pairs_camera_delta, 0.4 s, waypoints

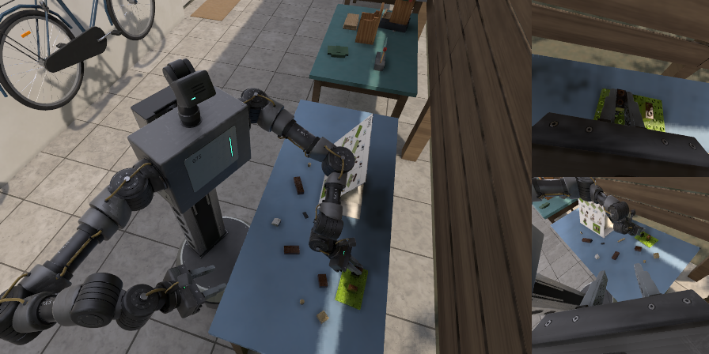R -133 269 782, 67 -3 74, 59 63 -50, 49. L 349 348 1120, 75 61 26, -38 73 -57, 15. Base. Camera 1170, 0 -62 -79

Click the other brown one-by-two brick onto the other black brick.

R: position x=+0 y=-2 z=+1 rotation rx=+0.1 ry=-0.1 rz=+0.0 | L: position x=+0 y=+14 z=+17 rotation rx=+0.0 ry=-0.1 rz=+0.2 grip=-7 | base forward=+0 left=+0 turn_left=+0.0
